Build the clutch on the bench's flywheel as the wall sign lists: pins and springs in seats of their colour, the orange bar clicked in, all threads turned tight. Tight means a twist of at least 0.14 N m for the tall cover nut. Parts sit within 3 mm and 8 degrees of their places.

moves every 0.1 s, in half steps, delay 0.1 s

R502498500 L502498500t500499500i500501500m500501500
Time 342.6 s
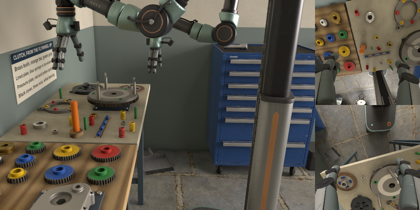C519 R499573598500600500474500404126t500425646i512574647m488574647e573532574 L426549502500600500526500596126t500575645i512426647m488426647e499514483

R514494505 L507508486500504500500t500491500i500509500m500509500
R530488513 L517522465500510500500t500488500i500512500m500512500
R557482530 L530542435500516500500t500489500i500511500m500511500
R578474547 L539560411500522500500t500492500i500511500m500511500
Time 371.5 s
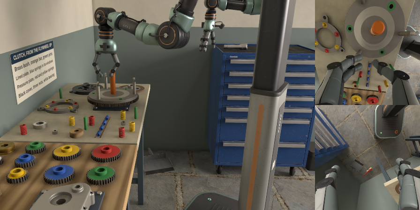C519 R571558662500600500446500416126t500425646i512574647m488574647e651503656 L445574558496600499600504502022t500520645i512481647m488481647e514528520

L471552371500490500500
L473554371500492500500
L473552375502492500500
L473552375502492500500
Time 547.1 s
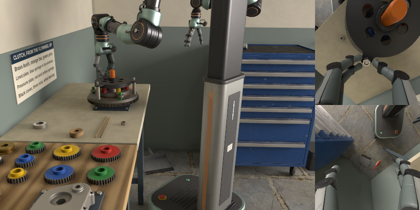C519 R558558709500600500432500427126t500425646i512574647m488574647e634503688 L438580601502600502442503418023t500520645i512480647m488481647e490529541

L504498498500384500500
L506498500500380500500
L506498500500380500500
L504500500500376500500
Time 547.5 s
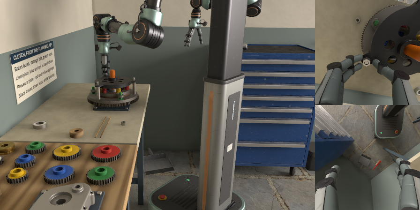C519 R558558709500600500432500427126t500425646i512574647m488574647e634503688 L438580601499600503522503403022t500520645i512481646m488481647e491530541

L502500500500378500500
L502498500500378500500
L502498502500378500500
L502498502500376500500
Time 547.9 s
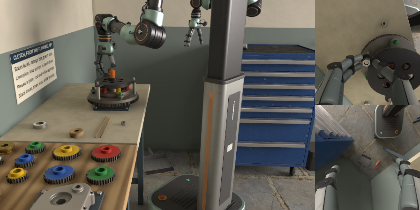C519 R558558709500600500432500427126t500425646i512574647m488574647e634503688 L439580602498600501589503455022t500520645i512481646m488481647e493530542

L502498502500376500500
L500498502500378500500
L500500500500378500500
L498500500500378500500
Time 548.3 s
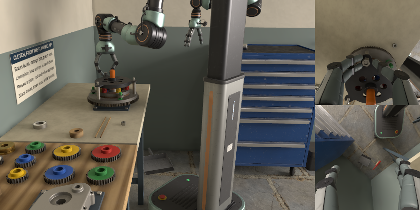C519 R558558709500600500432500427126t500425646i512574647m488574647e634503688 L439580602498600499591502540022t500520645i512481646m488481647e494531545

L498498500500382502500
L498498500500392502500t500495500i500505500m500506500
L498498498500410500500
L500498498500438500500t500495500i500505500m500506500
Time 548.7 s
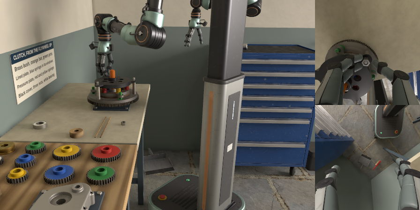C519 R558558709500600500432500427126t500425646i512574647m488574647e634503688 L438580603499600497531503595020t500519645i512482647m488482647e493531547

L500498498500470500500t500499500i500501500m500502499
L502500498500496500500t500489495i500509497m500511496
L502500498500526500500t500477487i500518491m500520490
L502498498500554500500t500471482i500523488m500525487
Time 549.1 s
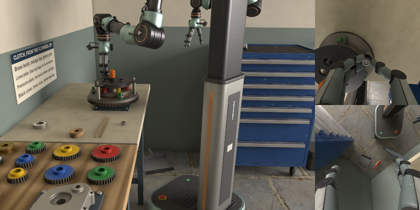C519 R558558709500600500432500427126t500425646i512574647m488574647e634503688 L438580603500600497504503600010t500513645i512487646m488486647e492531547

L504498498500584500500t500478488i500517492m500517492
L504496496502606500500t500479489m500516493
L504496496502616500500i500518492
L502496496500620500500t500477487i500519491m500518492
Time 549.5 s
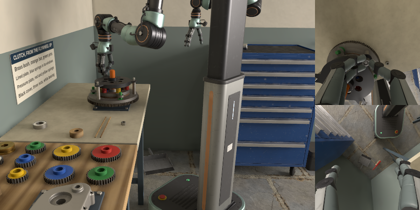C519 R558558709500600500432500427126t500425646i512574647m488574647e634503688 L439580603499600498556503583004t500511643i512489645m488490645e494531547

L502496496500624500500t500474484i500521489m500520490
L502498496500624500500t500472483i500524488m500522489
L500496496500624500500t500476486i500520490m500519491
L500496496502622500500t500473484i500522489m500521490
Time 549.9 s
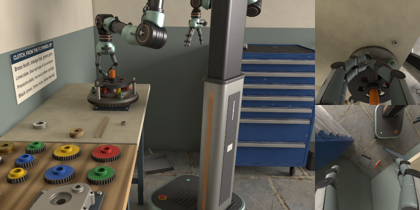C519 R558558709500600500432500426126t500425646i512574647m488574647e634503688 L439580602497600499599503510004t500511643i512489645m488490645e494531545

L498496496502624500500t500475485i500521489m500520490
L498496496500622500500t500480489i500517492m500515493
L498498498500624500500t500478487i500519491m500517492
L498498498500622500500t500475486i500521490m500519491
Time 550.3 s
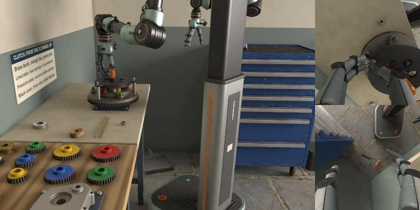C519 R558558709500600500432500427126t500425646i512574647m488574647e634503688 L439580601498600502572503430004t500511643i512489645m488490645e493530541

L498496498500622500500t500474484i500522489m500520490
L498496500500618500500
L498496500500616500500t500475485
L498496502500616500500t500476486i500520490m500518491
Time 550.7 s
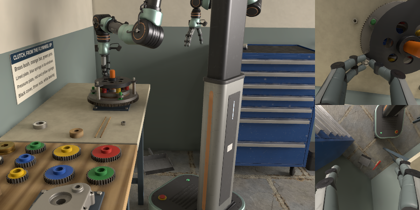C519 R558558709500600500432500427126t500425646i512574647m488574647e634503688 L438581601500600503494503400004t500511643i512489645m488490645e491529540

L500496502500616500500t500475485i500521489m500519490
L500496502500616500500
L500496502500618500500i500521490
L502496502500618502500
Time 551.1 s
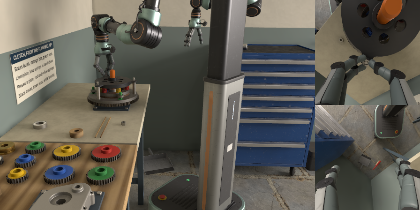C519 R558558709500600500432500427126t500425646i512574647m488574647e634503688 L437581601502600502422503437004t500511643i512489645m488490645e489529542

L502496502500618502500
L502496502500616500500t500476486i500520490m500518491
L502496502500602500500t500488494i500510496m500509496
L504496500500580500500t500501500i500500501m500500501
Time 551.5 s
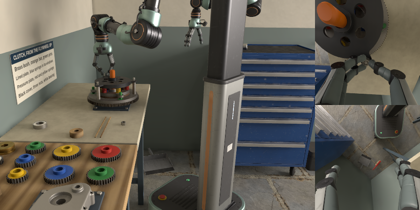C519 R558558709500600500432500427126t500425646i512574647m488574647e634503688 L437581602503600500401503516004t500511643i512489645m488490645e489530544

L502496500500548502500t500502500i500499500m500498500
L502498498t500502500i500497500m500497500
Lt500503499i500497499m500496499
L500498498500500500500t500502500
